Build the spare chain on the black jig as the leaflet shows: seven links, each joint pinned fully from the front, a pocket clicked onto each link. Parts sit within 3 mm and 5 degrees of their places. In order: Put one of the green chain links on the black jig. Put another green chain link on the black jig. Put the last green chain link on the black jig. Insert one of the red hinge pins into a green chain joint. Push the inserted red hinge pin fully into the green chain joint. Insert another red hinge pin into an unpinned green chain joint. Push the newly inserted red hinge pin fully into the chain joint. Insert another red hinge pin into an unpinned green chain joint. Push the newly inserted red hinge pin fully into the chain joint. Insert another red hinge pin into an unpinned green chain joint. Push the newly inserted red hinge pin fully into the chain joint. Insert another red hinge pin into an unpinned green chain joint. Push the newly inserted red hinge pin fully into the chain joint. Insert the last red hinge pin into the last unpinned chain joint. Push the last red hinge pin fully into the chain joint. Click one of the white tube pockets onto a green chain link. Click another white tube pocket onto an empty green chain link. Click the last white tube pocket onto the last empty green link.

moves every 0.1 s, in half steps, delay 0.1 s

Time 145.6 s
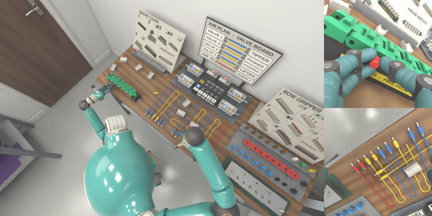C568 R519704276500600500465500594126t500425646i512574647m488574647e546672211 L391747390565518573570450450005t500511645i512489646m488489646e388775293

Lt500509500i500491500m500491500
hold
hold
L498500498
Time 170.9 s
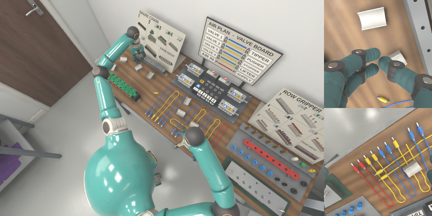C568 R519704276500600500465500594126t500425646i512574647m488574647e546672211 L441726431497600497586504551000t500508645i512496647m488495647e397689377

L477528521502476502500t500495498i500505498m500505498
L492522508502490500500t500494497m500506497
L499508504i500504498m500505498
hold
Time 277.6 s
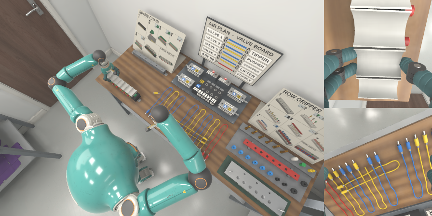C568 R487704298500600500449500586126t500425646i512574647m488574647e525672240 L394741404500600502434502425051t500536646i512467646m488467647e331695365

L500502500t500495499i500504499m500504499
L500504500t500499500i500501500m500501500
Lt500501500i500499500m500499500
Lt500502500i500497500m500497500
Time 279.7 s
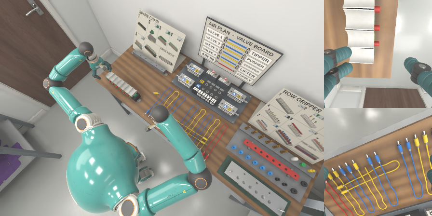C568 R487704298500600500449500586126t500425646i512574647m488574647e525672240 L388717397500600502434502425067t500543646i512459646m488459647e328690362

hold
hold
hold
hold
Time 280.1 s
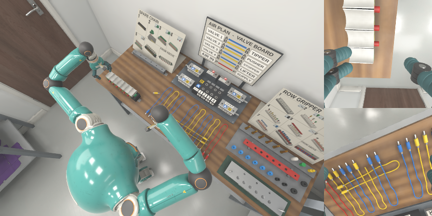C568 R487704298500600500449500586126t500425646i512574647m488574647e525672240 L388717397500600502434502425067t500543646i512459646m488459647e328690362

hold
hold
hold
hold
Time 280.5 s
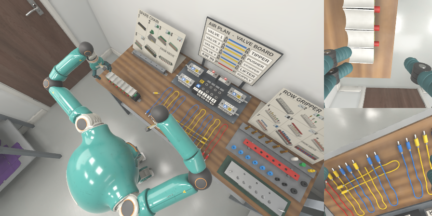C568 R487704298500600500449500586126t500425646i512574647m488574647e525672240 L388717397500600502434502425067t500543646i512459646m488459647e328690362

done
